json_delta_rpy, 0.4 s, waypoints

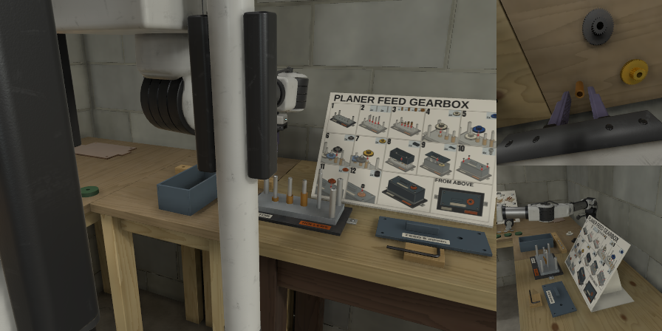R 918 129 52, 1 0 -100, -1 100 0, 33. Base. Camera -257 -343 399, 86 41 -31, 42 -91 -1

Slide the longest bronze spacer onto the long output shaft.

{"arm": {"position": {"x": -0.1, "y": 0.8, "z": -7.9}, "rotation": {"roll": 0.1, "pitch": 0.5, "yaw": -0.6}, "grip": 0.00}, "base": {"forward": -0.3, "left": -0.1, "turn_left": 0.0}}
